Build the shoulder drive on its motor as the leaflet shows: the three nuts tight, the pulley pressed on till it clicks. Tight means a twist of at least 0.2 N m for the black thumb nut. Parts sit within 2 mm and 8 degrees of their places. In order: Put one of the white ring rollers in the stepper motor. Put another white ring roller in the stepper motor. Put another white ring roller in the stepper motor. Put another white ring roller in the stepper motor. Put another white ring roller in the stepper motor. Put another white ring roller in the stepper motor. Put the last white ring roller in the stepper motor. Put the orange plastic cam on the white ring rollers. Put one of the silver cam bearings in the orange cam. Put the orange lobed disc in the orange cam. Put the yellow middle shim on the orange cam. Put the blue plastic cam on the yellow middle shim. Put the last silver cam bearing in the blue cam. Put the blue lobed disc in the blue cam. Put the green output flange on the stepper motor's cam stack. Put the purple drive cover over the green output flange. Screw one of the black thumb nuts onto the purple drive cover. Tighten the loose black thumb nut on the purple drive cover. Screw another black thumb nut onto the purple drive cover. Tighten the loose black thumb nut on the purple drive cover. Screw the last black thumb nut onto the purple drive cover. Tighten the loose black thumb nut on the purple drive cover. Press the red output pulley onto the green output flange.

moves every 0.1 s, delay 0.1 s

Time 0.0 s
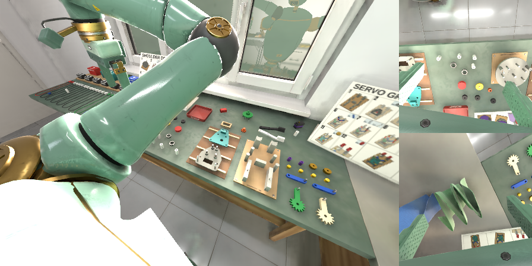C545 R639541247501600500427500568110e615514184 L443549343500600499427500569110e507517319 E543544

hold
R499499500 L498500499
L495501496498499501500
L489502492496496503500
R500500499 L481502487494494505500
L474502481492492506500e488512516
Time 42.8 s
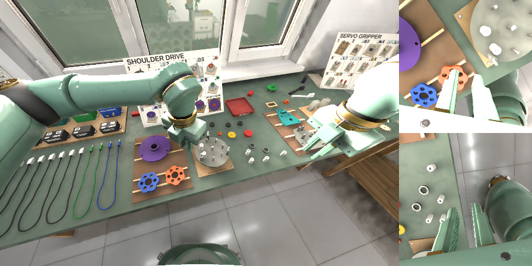C552 R580585299500600500534500406020e635535252 L488593308500600500585500447020e416543301 E500551

L448496494
L447496493
L447497493
L447497493
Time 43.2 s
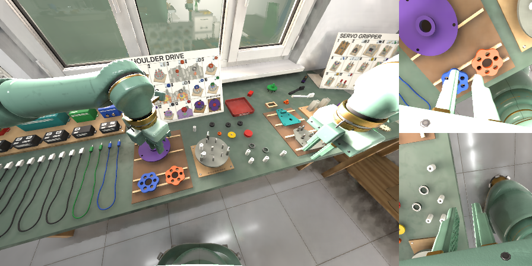C552 R580585299500600500534500406020e635535252 L462591305501600500585500447020e389540286 E500551

L447496493
L448496494
L450497494
L456498494
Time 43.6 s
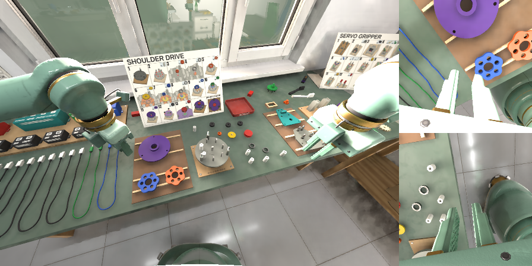C552 R580585299500600500534500406020e635535252 L440589303500600500585500447020e373538268 E500551

L465498496
L476498497
L486499498
L493499499
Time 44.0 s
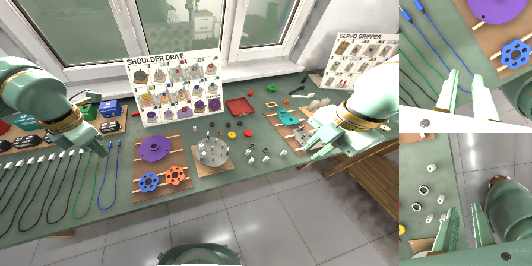C552 R580585299500600500534500406020e635535252 L426588301500600500585500447020e368538258 E500551

hold
hold
hold
B499503505
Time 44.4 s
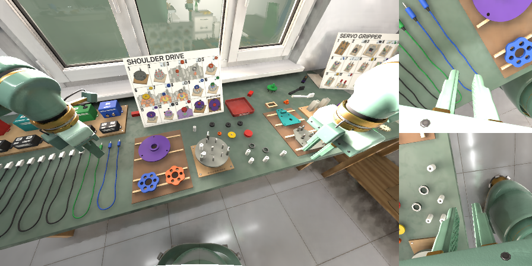C552 R580585299500600500534500406020e635535252 L425588301500600500585500447020e368538257 E500551

B495510518
B489519535
B484526550
B481530558
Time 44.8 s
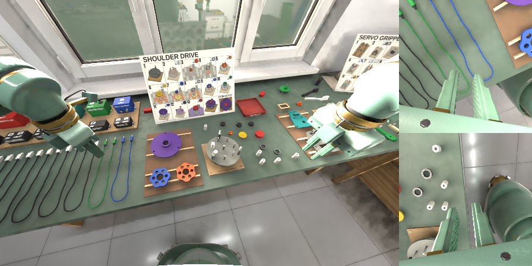C552 R580585299500600500534500406020e635535251 L425588301499600500585500447020e368537257 E500551

B482530558
B484526551
B488521539
B494512522
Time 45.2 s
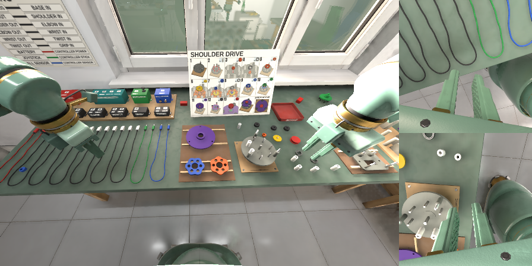C552 R581584299500600500534500406020e636535252 L425588301500600500585500447020e369538258 E500551

hold
hold
hold
hold
